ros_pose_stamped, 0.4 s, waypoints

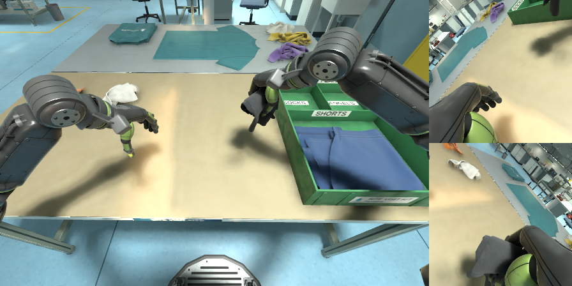R 501 -125 1009, 6 4 -100, 86 51 7, 18, tips 15 29 124, 21 62 125, 4 62 125, -13 57 122, -27 58 109. L 422 197 959, -1 0 -100, -91 41 1, 80, tips 15 1 124, 20 -94 125, 4 -94 125, -13 -95 122, -27 -95 107. Base. Head 0 50. Camera 99 1 1334, 64 0 -77, 0 -100 0
right_pose: {position: {x: 0.5007, y: -0.1247, z: 1.0090}, orientation: {x: 0.496, y: 0.867, z: 0.032, w: 0.016}}
right_gripper: {position: 0.0181}
right_thumb: {thumb_x: 0.0149, thumb_y: 0.0288, thumb_z: 0.1244}
right_index: {index_x: 0.0212, index_y: 0.0621, index_z: 0.1251}
right_middle: {middle_x: 0.0039, middle_y: 0.0617, middle_z: 0.1247}
right_ring: {ring_x: -0.0131, ring_y: 0.0567, ring_z: 0.1222}
right_little: {little_x: -0.0274, little_y: 0.0582, little_z: 0.1091}
left_pose: {position: {x: 0.4219, y: 0.1974, z: 0.9588}, orientation: {x: 0.542, y: -0.840, z: -0.003, w: 0.001}}
left_gripper: {position: 0.0800}
left_thumb: {thumb_x: 0.0146, thumb_y: 0.0008, thumb_z: 0.1244}
left_index: {index_x: 0.0205, index_y: -0.0943, index_z: 0.1251}
left_middle: {middle_x: 0.0039, middle_y: -0.0941, middle_z: 0.1249}
left_ring: {ring_x: -0.0127, ring_y: -0.0947, ring_z: 0.1220}
left_little: {little_x: -0.0272, little_y: -0.0949, little_z: 0.1071}
base: {forward: 0.0000, left: 0.0000, turn_left: 0.000}
head: {pan: 0.001, tilt: 0.872}

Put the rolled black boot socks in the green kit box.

right_pose: {position: {x: 0.5007, y: -0.1255, z: 1.0091}, orientation: {x: 0.496, y: 0.868, z: 0.032, w: 0.016}}
right_gripper: {position: 0.0154}
right_thumb: {thumb_x: 0.0149, thumb_y: 0.0305, thumb_z: 0.1241}
right_index: {index_x: 0.0212, index_y: 0.0611, index_z: 0.1249}
right_middle: {middle_x: 0.0039, middle_y: 0.0613, middle_z: 0.1246}
right_ring: {ring_x: -0.0130, ring_y: 0.0559, ring_z: 0.1220}
right_little: {little_x: -0.0271, little_y: 0.0589, little_z: 0.1091}
left_pose: {position: {x: 0.4218, y: 0.1967, z: 0.9588}, orientation: {x: 0.542, y: -0.840, z: -0.003, w: 0.001}}
left_gripper: {position: 0.0798}
left_thumb: {thumb_x: 0.0147, thumb_y: 0.0002, thumb_z: 0.1244}
left_index: {index_x: 0.0204, index_y: -0.0941, index_z: 0.1251}
left_middle: {middle_x: 0.0039, middle_y: -0.0940, middle_z: 0.1249}
left_ring: {ring_x: -0.0127, ring_y: -0.0948, ring_z: 0.1220}
left_little: {little_x: -0.0273, little_y: -0.0957, little_z: 0.1067}
base: {forward: 0.0048, left: -0.1058, turn_left: 0.005}
head: {pan: 0.000, tilt: 0.872}
